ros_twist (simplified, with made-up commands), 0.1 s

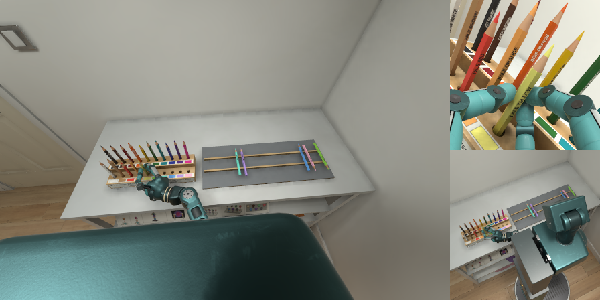R -266 491 94, -57 82 1, 82 57 0, 8, tips 0 -19 151, 7 4 152, -8 4 152. Base. Head 85 52. Camera 37 75 717, 5 61 -79, 100 -9 0

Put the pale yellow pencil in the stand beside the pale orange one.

twist: {linear: {x: 0.000, y: 0.000, z: 0.000}, angular: {x: 0.00, y: 0.00, z: 0.00}}
gripper: {position: 0.000}
thumb: {thumb_x: 0.000, thumb_y: 0.000, thumb_z: 0.000}
index: {index_x: 0.000, index_y: 0.000, index_z: 0.000}
middle: {middle_x: 0.000, middle_y: 0.000, middle_z: 0.000}
cmd_vel: {linear: {x: 0.000, y: 0.000}, angular: {z: 0.00}}
head: {pan: 0.00, tilt: 0.00}
